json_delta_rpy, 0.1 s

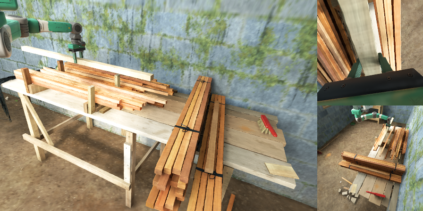R 602 212 276, 0 0 -100, -100 0 0, 45. Base. Camera -384 -850 636, 83 34 -45, 41 -91 8

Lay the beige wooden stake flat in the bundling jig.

{"arm": {"grip": 0.32}, "base": {"forward": 0.0, "left": 13.1, "turn_left": 0.0}}
